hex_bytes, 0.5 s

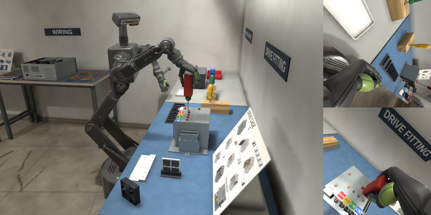R 126 344 1172, 0 100 3, 100 1 -4, 34, tips 23 21 125, 19 72 126, 3 69 125, -13 64 123, -28 65 109. L 17 565 1871, -6 -4 -100, -53 -85 7, 0, tips 15 -44 124, 21 -54 126, 4 -51 125, -13 -51 121, -28 -53 109. Base. Camera 676, -1 37 93, 100 3 0

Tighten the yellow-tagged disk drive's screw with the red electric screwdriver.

8047FE8028088037A2CCF7C97F180680080080080080080080F7A07E0800800800800800800800800800FFF800800800800800800800800800800800800800800800800800800
